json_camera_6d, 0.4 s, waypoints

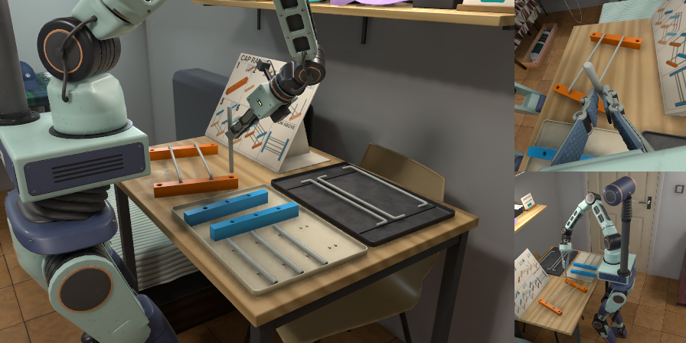R -54 -98 1160, -58 45 68, 62 -30 73, 11. Base. Camera 498, 0 -93 -37
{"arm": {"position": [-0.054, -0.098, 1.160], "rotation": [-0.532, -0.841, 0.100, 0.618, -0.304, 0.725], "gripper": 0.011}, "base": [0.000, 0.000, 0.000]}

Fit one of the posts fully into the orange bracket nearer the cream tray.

{"arm": {"position": [-0.053, -0.076, 1.168], "rotation": [-0.532, -0.839, 0.113, 0.617, -0.293, 0.730], "gripper": 0.000}, "base": [0.000, 0.000, 0.000]}
